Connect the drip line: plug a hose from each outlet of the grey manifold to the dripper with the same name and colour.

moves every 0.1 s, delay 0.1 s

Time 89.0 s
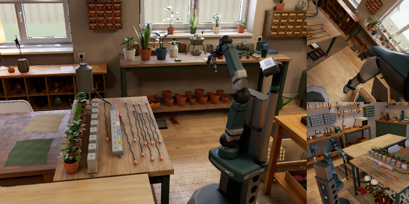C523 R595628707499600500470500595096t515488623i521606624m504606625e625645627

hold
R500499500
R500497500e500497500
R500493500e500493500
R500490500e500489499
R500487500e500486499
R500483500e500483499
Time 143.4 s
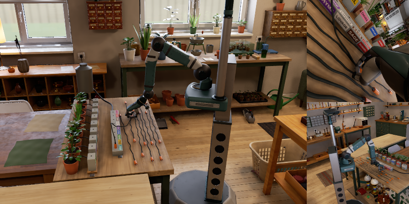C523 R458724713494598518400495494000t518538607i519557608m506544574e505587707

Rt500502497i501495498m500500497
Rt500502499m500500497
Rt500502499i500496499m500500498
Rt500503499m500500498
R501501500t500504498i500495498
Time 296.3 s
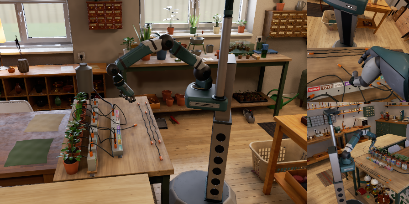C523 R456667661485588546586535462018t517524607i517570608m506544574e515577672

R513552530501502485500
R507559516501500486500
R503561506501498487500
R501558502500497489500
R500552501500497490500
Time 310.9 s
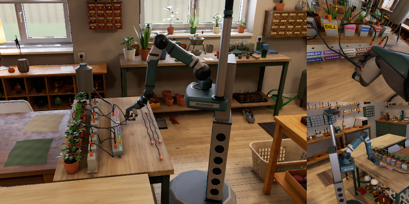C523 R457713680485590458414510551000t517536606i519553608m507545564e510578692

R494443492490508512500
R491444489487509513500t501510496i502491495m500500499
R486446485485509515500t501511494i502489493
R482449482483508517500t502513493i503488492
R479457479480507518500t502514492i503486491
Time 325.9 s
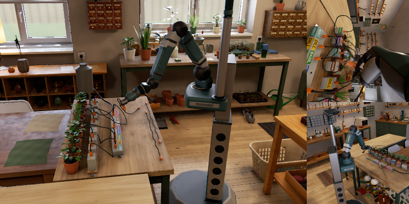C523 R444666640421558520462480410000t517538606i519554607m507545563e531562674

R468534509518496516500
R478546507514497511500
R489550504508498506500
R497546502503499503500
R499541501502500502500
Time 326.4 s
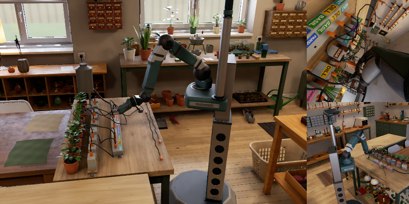C523 R431682644410535527470496405000t517538606i519554607m507545563e514579669

R499535500
R500529500501500501500
R501522500
R501517500
R500510499
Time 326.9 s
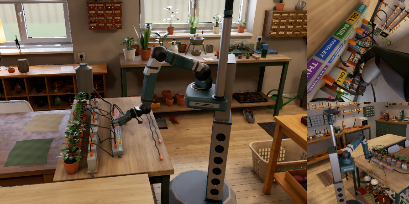C523 R431700644409532527470497405000t517538606i519554607m507545563e506594666

R500505499
hold
hold
R500499500
hold
hold
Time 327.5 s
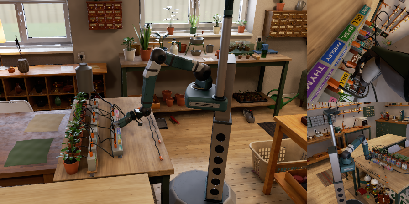C523 R431703644409532527471497404000t517538606i519554607m507545563e505597666

R500499500
hold
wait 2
R502501499500500501500
R503502498499500503500
R504503498498500503500
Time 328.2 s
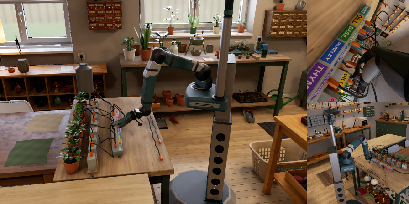C523 R431703644409532527471497404000t517538606i519554607m507545563e505597666

R503503498498500503500
R502503499
R501502500
R500502500
R500503500500500500500
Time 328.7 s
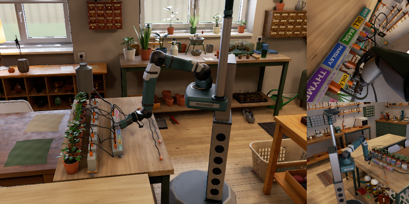C523 R432704643408529526471494404000t517538606i519554607m507545563e504600665

R500504500
R500505500
hold
hold
hold
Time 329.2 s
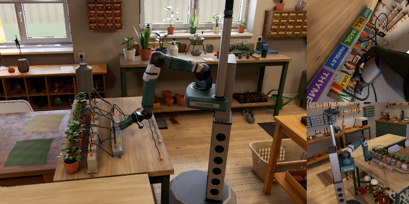C523 R432705643408529526471493404000t516538605i519554607m507545563e503602664

R502505503
R503508504t503514492i503486491
R503511504t503513493i503487492
R502513504
R502515504t503512494i502488493
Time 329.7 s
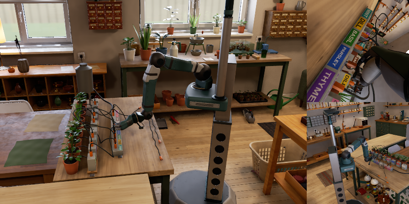C523 R432706644408528526471493405000t516538605i519554608m507545563e503603664

R502515503501500499500t503511494
R501513502i502488493
R501514502501500498500
Rt502510495
Ri501488494
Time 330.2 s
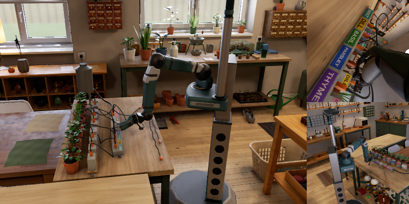C523 R433707644407528526471492405000t517538606i520555608m507545563e502604664

R501512502i501489494
R500504501t502504498i501494496m500499502
R500495500t501494500i499506499m500499506
R504492498501499500500t500487501i498514500m500498508
R510491496t500487501i497515500m500499508
R517491495500498500500t500489502m500500506
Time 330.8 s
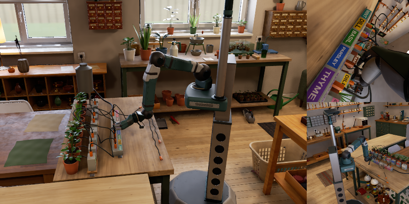C523 R435705644408529525472493404011t517528606i518566608m507543571e504600664

R519487494500498500500t500496500
R513477496500498499500i500501500
R505467499499500499500
R501455503498501497500
R501447508497503495500
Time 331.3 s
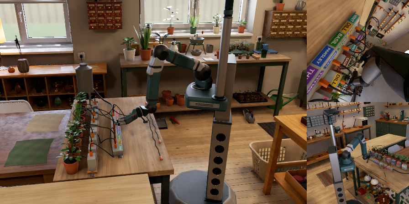C523 R440691642408531523473493404018t517524606i517571608m507543574e511586665

R505448522494506491500
R509457538491511486500
R511472552488515483500
R512485559486519482500
R513493563486521483500
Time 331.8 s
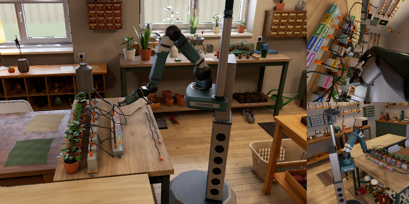C523 R445673659422554532455487412018t517524606i517571608m507543574e526564677

R513495565488521485500
R513497565489521487500
R514498566490522489500
R514499566490522491500
R513500566491522492500
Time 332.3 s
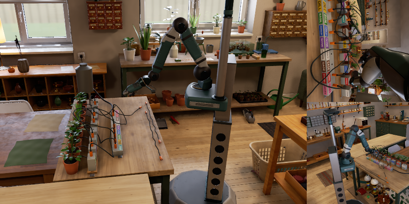C523 R453671692452578541423485438018t517524606i517571608m507543574e538555692

R513501568491523493500
R514501568491523493500
R514505567492522494500
R514510567493522496500
R514517566494521497500
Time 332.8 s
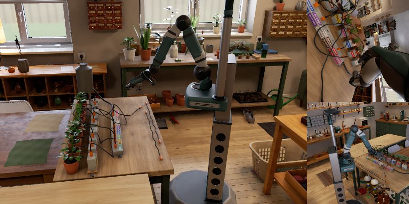C523 R461673724479589541404488476018t517524606i517571608m507543574e543552702

R514524563495519497500
R512535555495517498500
R510547544495514498500
R506554528495510498500
R503555515495507498500
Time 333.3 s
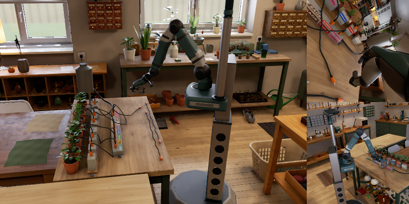C523 R467691750495594535401492507018t517524606i517571608m507543574e534560716

R502550508496505499500
R501544504497504499500
R501536503497503499500
R501530502498503499500
R500522501498502500500
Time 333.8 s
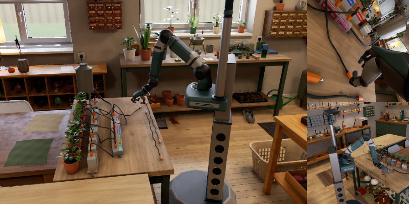C523 R468714753500596528401495516018t517524606i517571608m507543574e519577726

R500516501
R500508500
R500503500500500500500
hold
hold
R501508500501498499500t500505500i500495500
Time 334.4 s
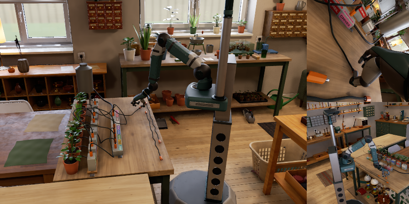C523 R468720754500596527402495517018t517524606i517571608m507543574e515584729

R502514500503497499500
R502513500i500495500
R501508500i501495500
Ri500495500
Rt501501500i501495500
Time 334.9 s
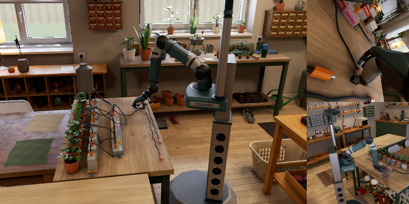C523 R469725754500596529401496514010t517529606i518565608m507543574e513588730

Rt501503500i501495500
Rt500504500i500495500
Rt500504500i500495500
Rt500504500i501495500
Rt500503500i501495500
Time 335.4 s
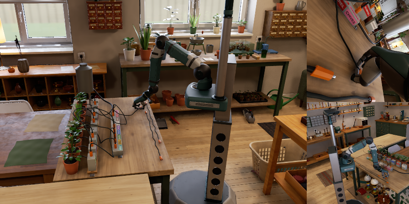C523 R469725754500596529401496514002t518533607i518557608m507543574e512588730

Rt500503500i501495500
Rt500498499i500495499
Ri500495499
Rt500504498i500497498
Rt501511496i502493495m500500497
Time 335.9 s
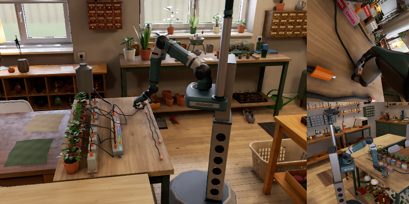C523 R469725754500596529401496514000t517533606i519551608m507543574e513588730

Rt501515494i502490493
Rt501509496i502493495m500500497
Ri501493496m500500497
Rt501508496m500500497
Rm500500497
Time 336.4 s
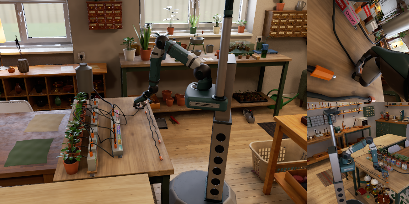C523 R469725754500596529401496514000t518536606i519551608m507544570e512588730

Rm500500497
Rm500500497
Rm500500497
Rm500500497
Rm500501498
Rm500501498
hold
R500501500
hold
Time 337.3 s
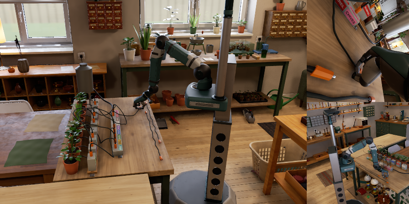C523 R469725754500596529401496514000t518536606i519551608m507545563e513588730

hold
R499493499499502502500t501511495i502490494
R499483499497504504500t501513493i502489492
R498470499496507506500t501512494i502489493
R497460498494510509500t501508496i502492495
R496450498492513512500i501492495
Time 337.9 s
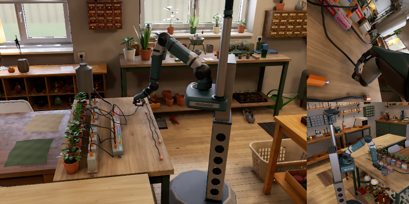C523 R468716753496597525403490522000t518536606i520551608m507545563e515583728

R494443497490514513500
R490440493488514515500t501510495i502490494
R484442489487513516500t501512494i502489493
R474450482486510516500t501514492i502487491
R464457476486508516500t502515491i503486490
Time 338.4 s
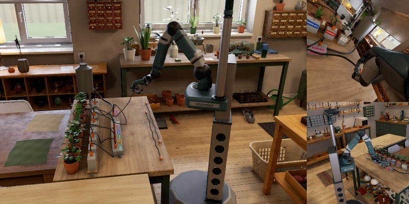C523 R462686749474596508417473548000t518536606i519551608m507545563e530564719

R458463473485506516500t502517490i503485489
R456467471485505515500t502518489i503484488
R455470469484504515500
R454473468482504515500
R452484466481504516500i503484488
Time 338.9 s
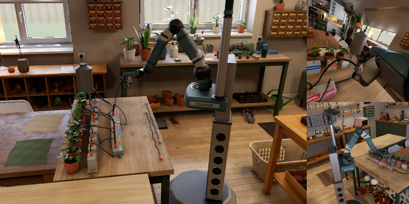C523 R436666731446583483432469566000t518537606i520551608m507545563e532559709

R450497465480503516500
R449511466479502515500
R450521466479502514500
R454524468480501512500
R457525470480501511500
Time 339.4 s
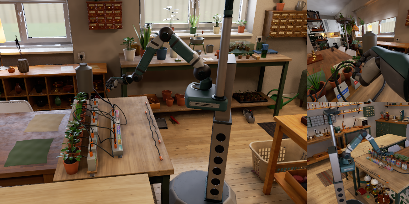C523 R412669714429559462441479578000t518537606i519551608m507545563e517571706

R461524475481501510500
R467525479483501509500
R474527483485501508500
R481529488486501507500
R488528493488501506500
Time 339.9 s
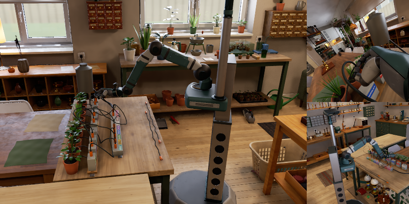C523 R393682701420530448444497583000t518537606i519551608m507545563e500597701

R494525497491501505500t502517490i503484489
R498520500494501503500t502515491i503486490
R500514501495501502500t501511494i502489493
R500507501t501508496i502492495
hold
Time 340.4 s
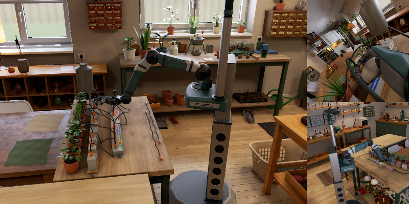C523 R391691700418520446446504584000t518537606i519551608m507545563e496607701

hold
Rt501507497i502493496
Rt500504498i501496497m500500501
Rm500500503
R500500501502500497500i498496497m500499504
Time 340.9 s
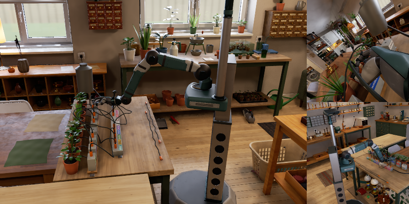C523 R391691700418520446446504584000t518536607i521551608m507545563e496607701

R500501501504499495500t501505498i500495497
R501501502505499494500i501494497
R501502502505499493500t501506497i501494496
R500501502504499493500t501507497i501493496m500501499
R500501501503499495500
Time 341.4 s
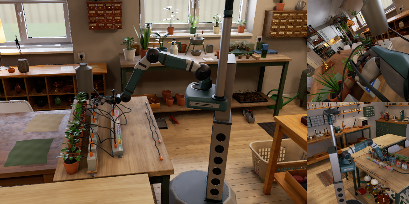C523 R391692701421531447445503583000t517536606i520551608m507544567e497604701

Rt501508496i501492495m500501498
R500502500t501507497i500493496
R500503500t500505498i500495497
R500505500t501505498m500499501
R500507500t501506497i501494496
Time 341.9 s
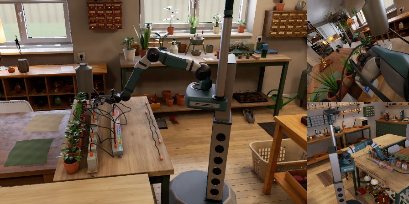C523 R391693701422534447445503583000t517536607i519552608m507545565e497603701

R500508500t501507497m500499502
Ri501493496
Rt501508497
Rt501509497i502492496
R500507500t501509496i502492495
Rt501510496i502491495
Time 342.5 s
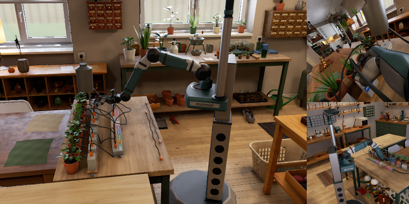C523 R391693701422534447445502583000t518536606i519551608m507544567e497604701

R500505500
R500500500
R499497500t501511495i502490494
R499495500t501512494i502489493
R500495500m499501499
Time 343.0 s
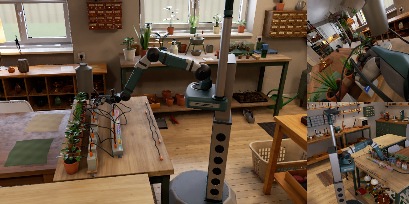C523 R391692701423535447445503583000t517536606i519551608m507544567e497602701

Rt501510495i502490494m500501498
R500499500t501508496i501492495
Rt501507497i501493496m500500498
Rt501506497i501494496
hold
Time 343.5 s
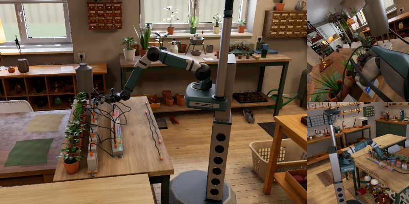C523 R391691701423535447445503583000t518536606i520551608m507545565e498602701

Rm500500501
R500500500501500498500
R500500500502499496500t501507497i502493496
R500500500503499495500t501508496i502492495
R500501500504498494500i501493495m500500499
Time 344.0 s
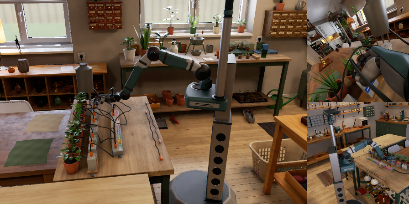C523 R391691701424537447444503583000t518536606i520551608m507544565e498601701

R500500499504498494500t500504498i498496497m500500499
R501500499504498494500m500500501
R501500500503499495500m500500503
R500501500502499496500
hold
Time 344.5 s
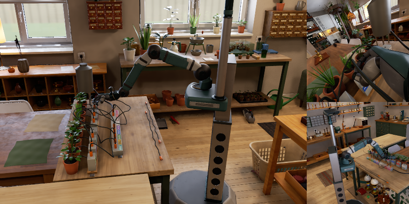C523 R392692701430548448442503581000t517536606i519552608m507544566e499598701

R500502500m500500502
R500502500
R500503501
R500505500
R500506500
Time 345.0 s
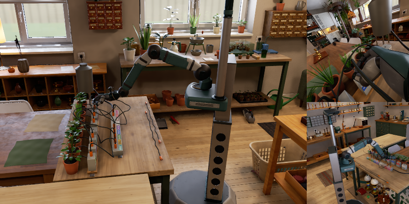C523 R392693701431550448442504581000t517536606i519552608m507544568e499598701

Rt501505498
Ri501495497
Rt501506498i501494497
Rt501507497
R501504500i501493496
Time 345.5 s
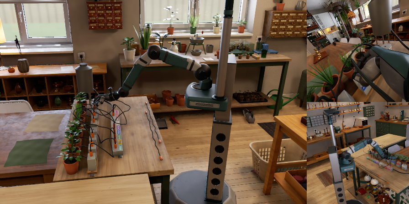C523 R391694701431550448442504581000t517536606i519551608m507544568e499599701

R500507500t501508497
R500511501i502492495m500500499
R500513501t501509496
R501515500i502491495m500500498
R501517499t501510496i502491495
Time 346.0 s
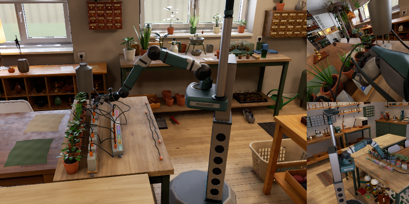C523 R391695701430549448442503581000t518536605i519551607m507544567e498601701

R501515499i502490495m500500498
R502515500t501511495i502490494m500500498
Rt501512495
Ri502489494m500501498
hold
R502512500i502490494
R500504500t500506498i500497497m500499502
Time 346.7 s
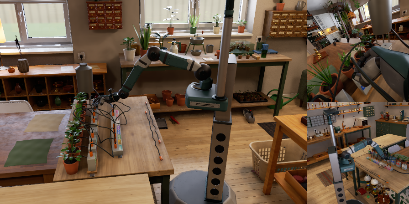C523 R391696701430549448442503581000t518536605i520551607m507545564e498602701

R500496501t500496502i499510500m500497505
R504494503t499491500i498518501m499499509
R509493507500501501500t500489500i498519500m500500505
R515491510500502501500t499489501i498511501m500501506
R517486511500502500500t499495501m500500503
